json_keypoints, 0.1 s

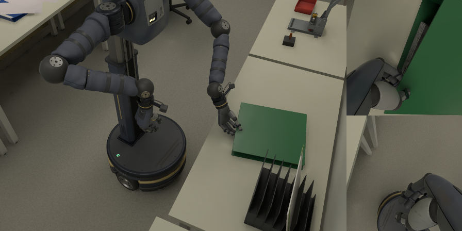R 353 -331 961, 13 60 -79, -17 -77 -62, 13, tips 15 33 124, 21 61 126, 4 61 126, -13 62 122, -27 63 109. L 611 -30 805, 94 -23 -25, 24 -7 97, 0, tips 16 -48 122, 23 -58 125, 4 -61 124, -12 -63 121, -27 -57 109. Base. Camera 908 -1050 1990, -38 57 -73, 84 55 0
{"right": {"points": [337.1, -403.5, 1055.2, 355.9, -318.6, 970.9, 350.5, -343.9, 950.6], "thumb": [15.1, 32.9, 124.3], "index": [20.9, 60.8, 125.6], "middle": [3.6, 60.7, 125.7], "ring": [-12.9, 61.6, 121.9], "little": [-27.5, 63.2, 109.5]}, "left": {"points": [498.0, -2.7, 835.0, 613.4, -30.5, 814.8, 608.6, -29.1, 795.4], "thumb": [15.7, -47.6, 121.6], "index": [23.0, -57.8, 124.9], "middle": [4.0, -60.6, 124.1], "ring": [-12.2, -63.1, 121.2], "little": [-27.4, -57.1, 109.2]}, "base": [0.0, 0.0, 0.000]}

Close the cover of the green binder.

{"right": {"points": [337.4, -403.0, 1055.3, 356.2, -318.3, 970.8, 350.8, -343.4, 950.7], "thumb": [15.3, 33.0, 124.3], "index": [21.0, 60.5, 124.9], "middle": [3.6, 60.5, 125.7], "ring": [-12.8, 61.4, 121.8], "little": [-27.6, 63.2, 109.5]}, "left": {"points": [527.1, 14.8, 835.8, 641.8, -16.0, 815.6, 637.0, -14.5, 796.3], "thumb": [20.7, -72.6, 107.6], "index": [20.0, -37.8, 115.9], "middle": [4.3, -52.6, 120.5], "ring": [-12.2, -58.0, 119.2], "little": [-27.5, -57.1, 109.2]}}
